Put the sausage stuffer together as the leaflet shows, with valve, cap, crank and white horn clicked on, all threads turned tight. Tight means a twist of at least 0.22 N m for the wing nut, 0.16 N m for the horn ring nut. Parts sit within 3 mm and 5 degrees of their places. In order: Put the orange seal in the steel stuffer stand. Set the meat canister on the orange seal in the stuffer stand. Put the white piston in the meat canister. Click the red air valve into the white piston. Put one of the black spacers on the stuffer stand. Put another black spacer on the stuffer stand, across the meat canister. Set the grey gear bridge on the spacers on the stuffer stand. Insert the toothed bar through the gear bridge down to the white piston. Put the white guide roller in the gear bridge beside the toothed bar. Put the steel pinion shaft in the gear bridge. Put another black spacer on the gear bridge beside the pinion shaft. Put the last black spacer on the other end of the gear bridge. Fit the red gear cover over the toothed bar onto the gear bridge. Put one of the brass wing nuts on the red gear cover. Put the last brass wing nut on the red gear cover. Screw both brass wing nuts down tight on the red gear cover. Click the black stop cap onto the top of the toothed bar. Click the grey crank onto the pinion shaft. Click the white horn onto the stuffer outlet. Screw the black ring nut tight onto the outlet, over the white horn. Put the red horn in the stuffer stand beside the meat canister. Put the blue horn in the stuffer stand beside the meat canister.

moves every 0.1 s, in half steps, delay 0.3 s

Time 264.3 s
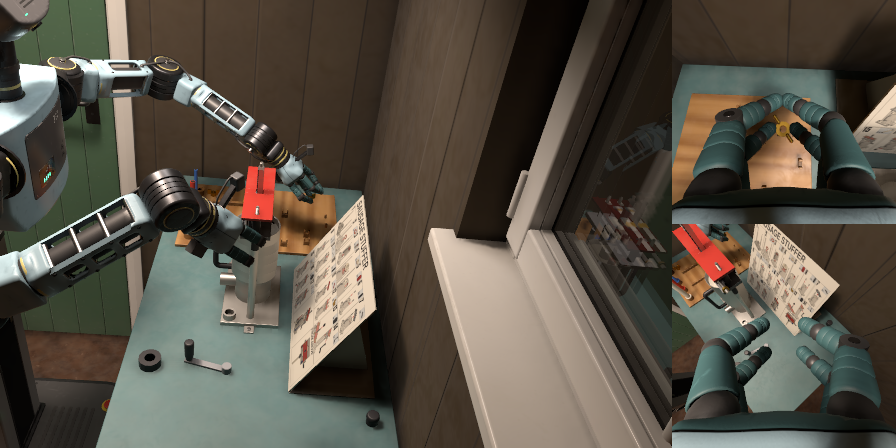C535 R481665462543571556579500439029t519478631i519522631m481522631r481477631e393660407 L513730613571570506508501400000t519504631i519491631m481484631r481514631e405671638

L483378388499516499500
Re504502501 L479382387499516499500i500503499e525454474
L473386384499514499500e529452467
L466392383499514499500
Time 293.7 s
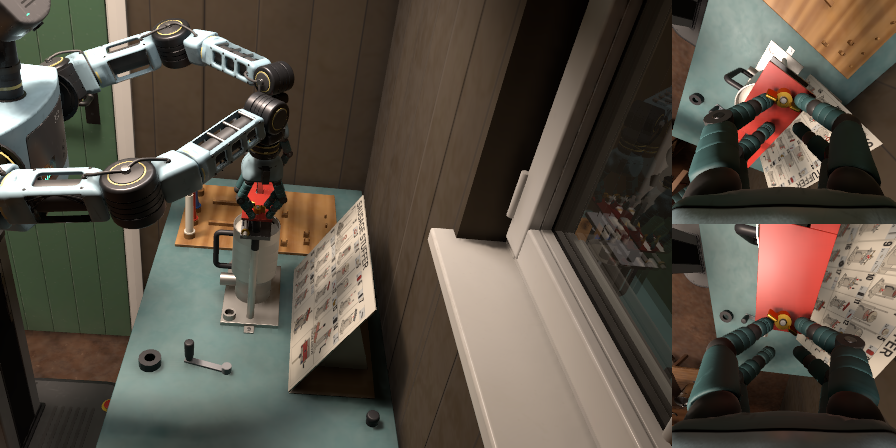C535 R482689525500600500599500517021t519482631i519519631m481518631r481482631e433650468 L482690571500600500585500553021t519519631i519482631m481482631r481518631e418638614

R478500514500654500500 L475500509500654500500
R482500519500654500500 L476500513500654500500
R487500521501654501500i500499500 L480500517500654500500e492512523
R493500524501656501500 L485500521500654500500t499499499e492508520
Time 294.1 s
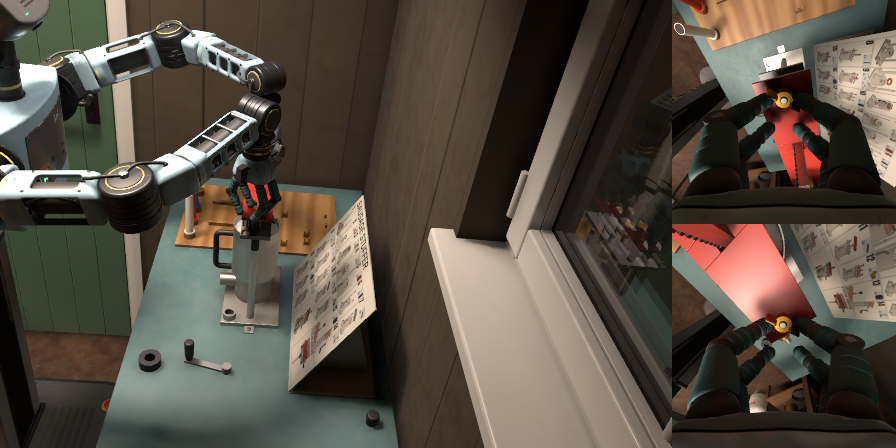C535 R478690526500600500578500438022t518482631i519519631m481518631r481482631e433650466 L477690570500600500595500468022t519519631i519481631m481482631r481518631e418639617

R499500524500656500500 L489500523500654500500
R503500523500656500500 L496500524500654500500
R509500520500654500500t500499500 L502500524500654500500
R513500518500654500500 L506500523500656500500
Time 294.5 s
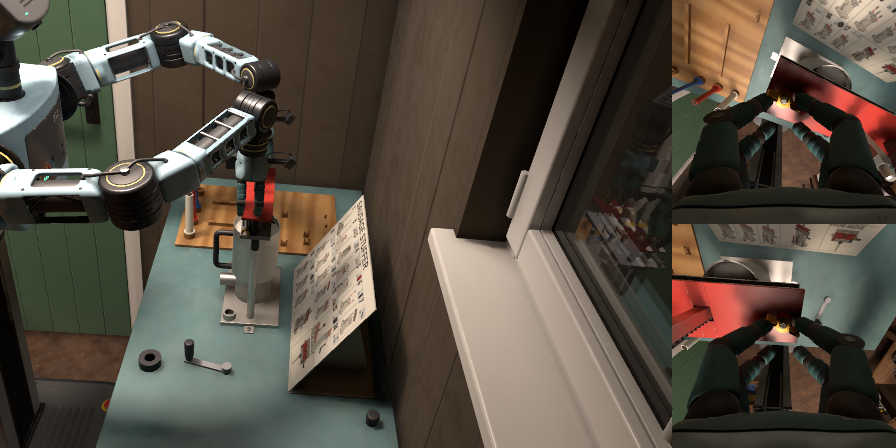C535 R476690529500600500501500400021t518482631i519519631m481518631r481482631e433650468 L475690573500600500535500406022t519519631i519481631m481482631r481518631e416641622

R517500514500654500500 L509500520500648500500
R520500508500654500500 L507500513500606500500t500499500
R518498504500646500500t501500500
R513498501500606500500
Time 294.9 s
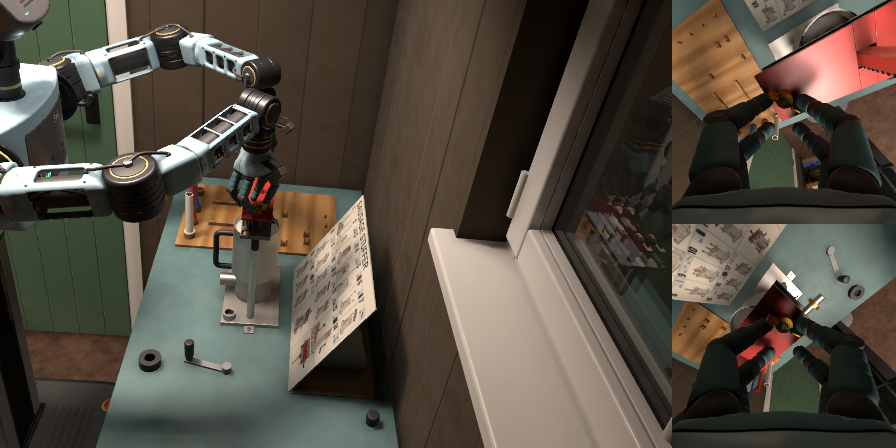C535 R478690533500600500423500436022t518481631i519519631m481518631r481482631e433650472 L475690577500600500449500414022t518519631i519481631m481482631r481518631e415644624

Li500501500
R501498499500522497500
Rt500501500
Lt501498500
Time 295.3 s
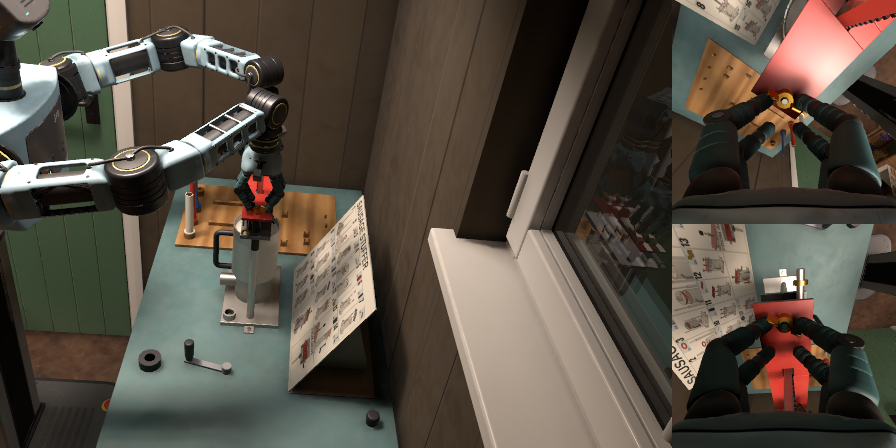C535 R481690534499600500400499506023t519481631i519519631m481518631r481482631e432649476 L476690578500600499423500437022t518519631i519481631m481482631r481518631e415645625

R496500499500500500500
hold
R493498499500474500500t500501499i500498499 L496496496500474500500
R484494499500426500500 L490492490500428500500e500486494
R477486495500382500500 L486486483501384501500t499499500
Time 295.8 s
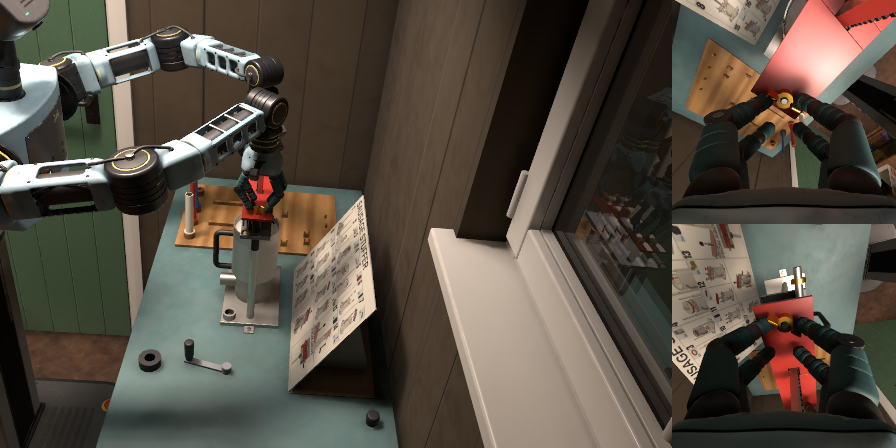C535 R482690534501600500401501511022t519481631i519519631m481518631r481482631e432649477 L476690578500600499423500436021t519518631i519481631m481482631r481518631e415645625

R473480490500356500500 L486480478501358501500t499501500
R476476485500348500500t500499501i500500501 L491476475500348500500
R480476480500346500500i500501501 L498476473500346500500t500501500i500499500
R486480478500346500500 L503480475500346500500
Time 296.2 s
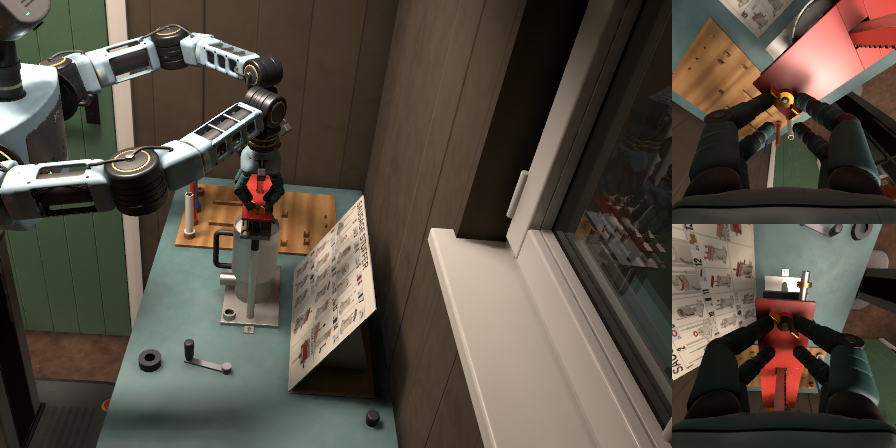C535 R480690534500600500402500478020t519482630i519518631m481518631r481482631e432649475 L475689577500600500447500415020t519518631i519482631m481482631r481518631e415643624

R488486475500346500500 L507486476500346500500e508480472
R493492473500346500500 L513492479500346500500e510480470
R498496473500346500500 L515496481500346500500
R504498476500346500500 L518496487500346500500
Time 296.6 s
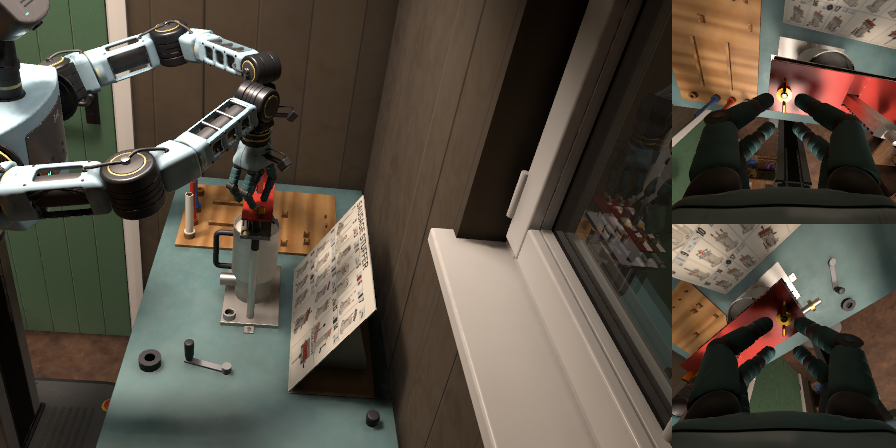C535 R477686532500600500454501411021t519481631i519518631m481518631r481482631e432648471 L475686573500600500531500405021t518518631i519481631m481482631r481518631e416641622

R511500477500346500500 L521498493500346500500
R514500480499346499500 L521500498500344500500
R517500486499346499500 L521500504500344500500
R518500490500346500500 L518500510500346500500
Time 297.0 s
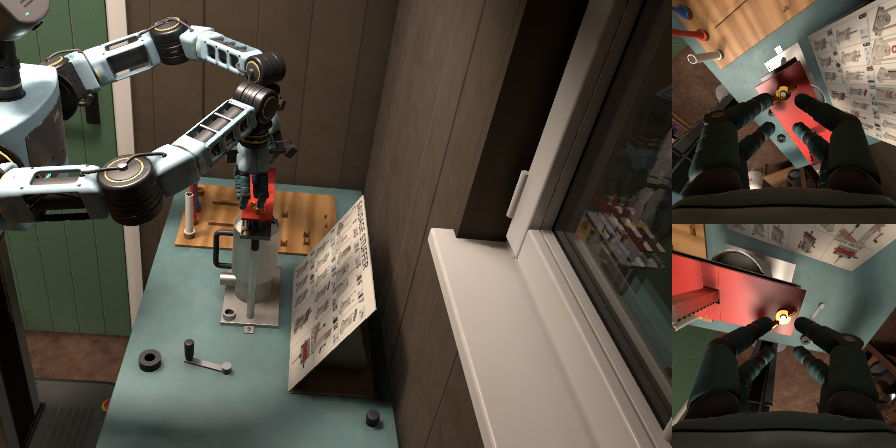C535 R477685528500600500540500408022t519481631i519519631m481518631r481482631e432648467 L477685570500600499593500464021t519518631i519481631m481482631r481518631e417638617

R521500496500346500500 L517498514500346500500e504488482
R518508498500372500500 L511508514500372500500
R510524498501418499500 L506522508500420500500
R499530499500488500500 L497530500500490500500
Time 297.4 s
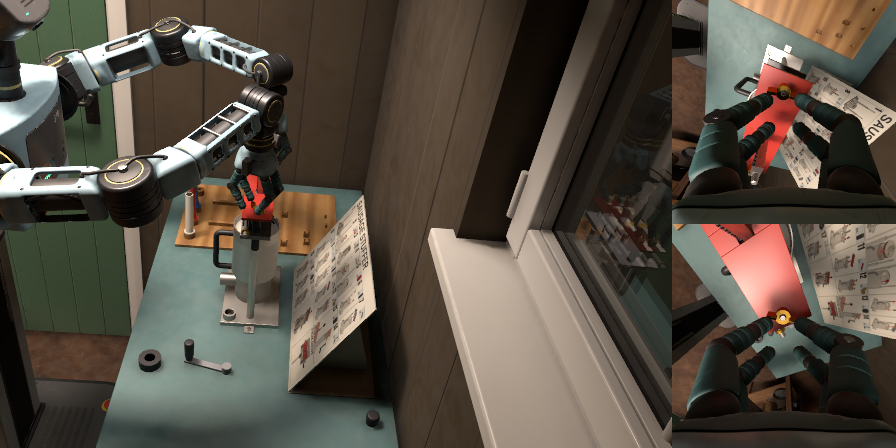C535 R480685525500600500596500473022t519481631i519519631m481518631r481482631e432648467 L481685571500600499586500550021t519518631i519481631m481482631r481518631e418636614

R486526497500562500500 L490526490500562500500
R479516499500616500500 L483516486501616499500
R473508502500642500500 L477508486501642499500
R473502507500652500500 L474502489500652500500
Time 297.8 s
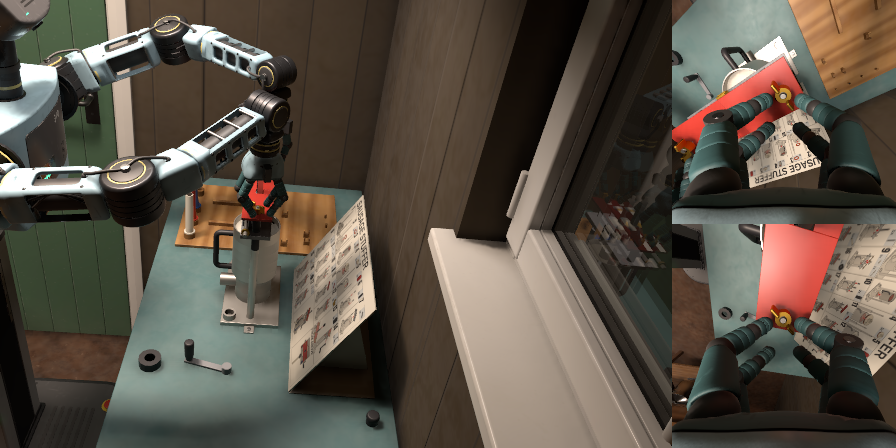C535 R482688525500600500596500527022t519481631i519519631m481518631r481482631e433650469 L483688572500600499549501587021t519518631i519481631m481482631r481518631e418636614

R476500513500654500500 L473500493500654500500i500501500
R480500517500656500500 L475500500500654500500e496510516
R485500521500654500500 L473500505500654500500e493508518
R489500523500654500500t500501499i500499499 L475500512500654500500e492506520
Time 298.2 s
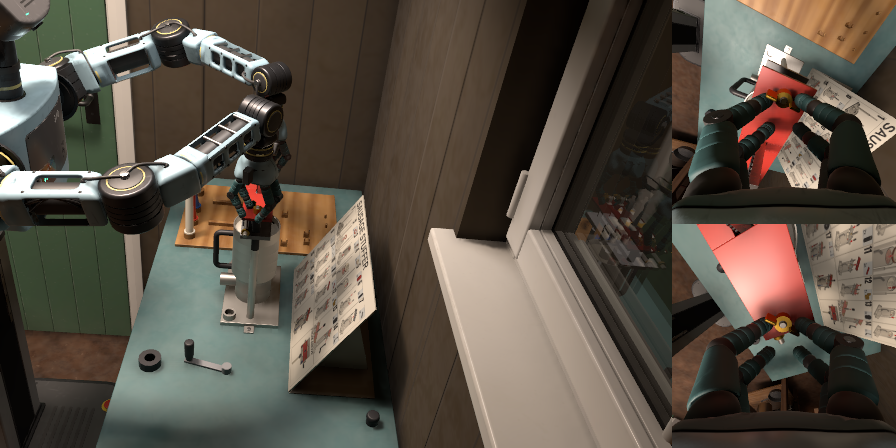C535 R479690525500600500590500457022t519481631i519519631m481518631r481482631e433651466 L480690570500600500594500534022t519519631i519481631m481482631r481518631e418638616

R496500524500654500500 L479500516500654500500
R502500524500656500500 L483500520500654500500
R506500523500656500500 L487500521500656500500
R512500520500656500500 L492500523500656500500
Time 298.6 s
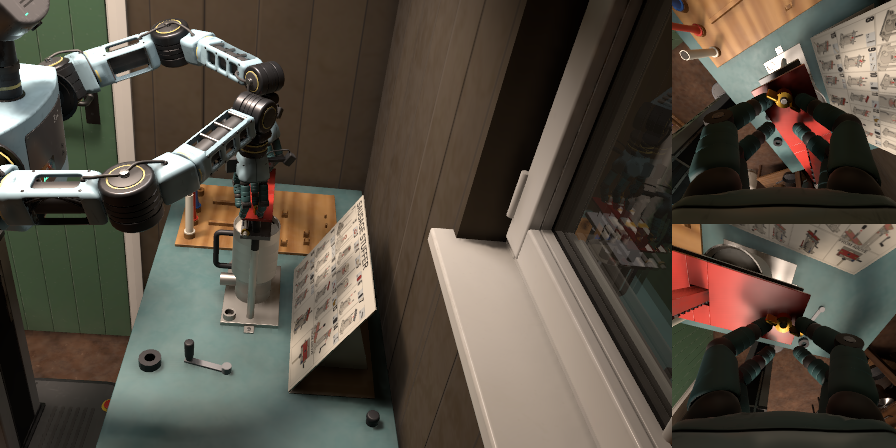C535 R477690528500600500523500403022t519481631i519519631m481518631r481482631e433651467 L476690570500600500586500448022t519519631i519481631m481482631r481518631e417640619

R516500515500654500500 L499500524500654500500t500499500
R517498511501654499500 L503500523500654500500
R520498505501654499500t500500501i500499500 L507500521500654500500e503512503
R513496501500602500500 L507498513500602500500e500502500
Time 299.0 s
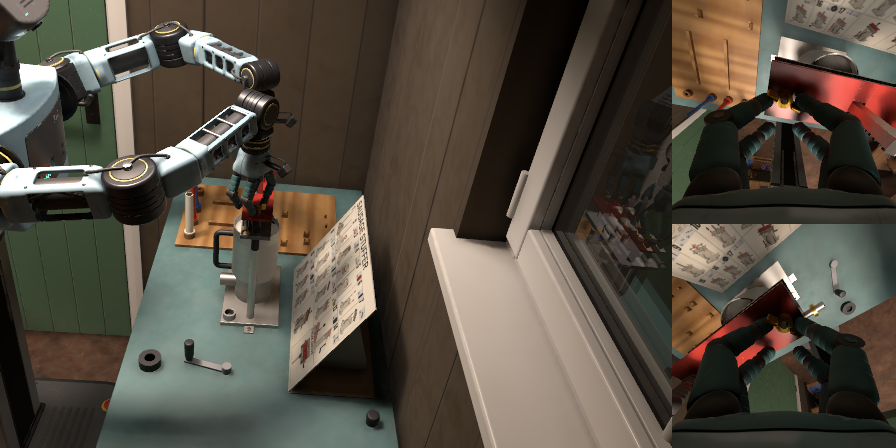C535 R478690532500600500439500421021t519482630i519519631m481518631r481482631e433650472 L474690574500600500513500401021t519519631i519482631m481482631r481518631e415642623

R499494499500508500500 L497494500500508500500t500498499
R484488496500420500500 L490486487500420500500
R476480490501368499500i500498500 L487480479500368500500
R476476485500350500500i500499500 L491474475500350500500t499500500
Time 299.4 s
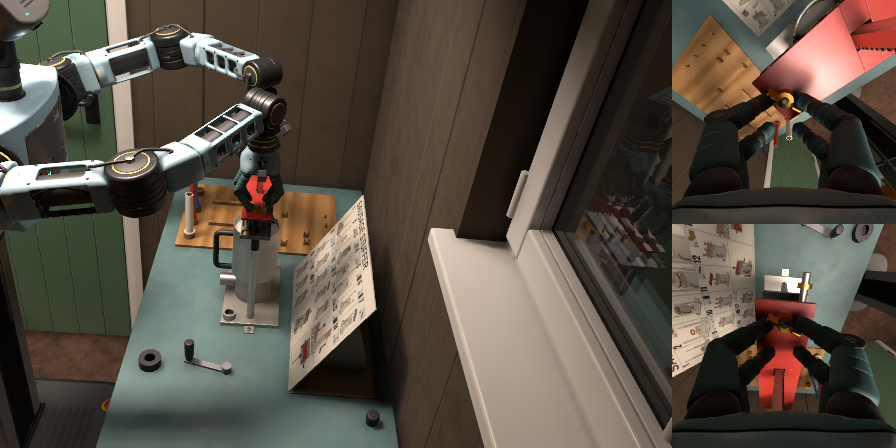C535 R481690534500600500400500492022t518482631i519519631m481518631r481482631e432649476 L475690578500600500436500423021t519519631i519482631m481482631r481518631e415644624

R477476480500346500500 L497474472500346500500t500501500
R483480478500346500500i500501500 L501480473501346501500
R488486475500346500500 L507486476501346501500e510480470
R494492475500346500500 L513492479500346500500e510480470
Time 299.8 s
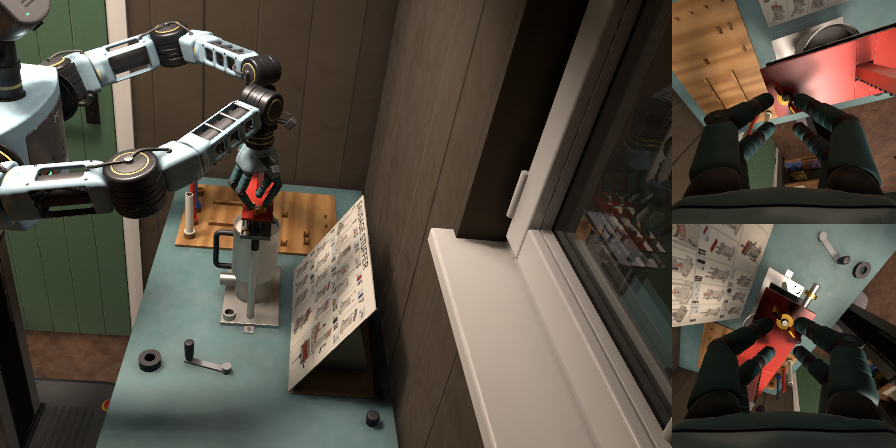C535 R478688533500600500420500440020t518482631i519518631m481518631r481482631e432649473 L474688575500600500487500401020t519517631i519482631m481482631r481518631e415642624

R500498475500346500500 L517496483500346500500e510484470
R504500476500346500500 L520498488500346500500e510488470
R508500477500346500500 L521500493500346500500e510490470
R514498480500346500500 L521498498500346500500
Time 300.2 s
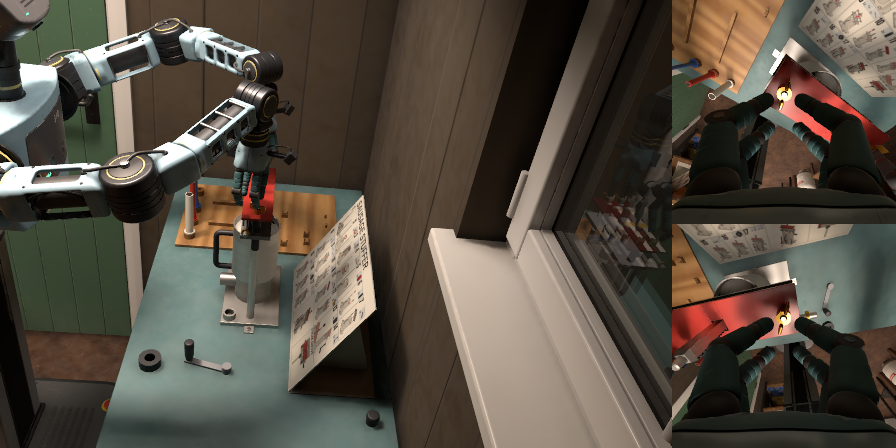C535 R477685530500600500497500400021t518482631i519519631m481518631r481482631e432648469 L476685571500600500569500428021t519518631i519482631m481482631r481518631e416638619

R518498484500344500500 L520498503500346500500
R520498488500344500500 L520498508501346499500
R521500496500344500500 L517500514501346499500
R517510500501372499500 L511510514500372500500
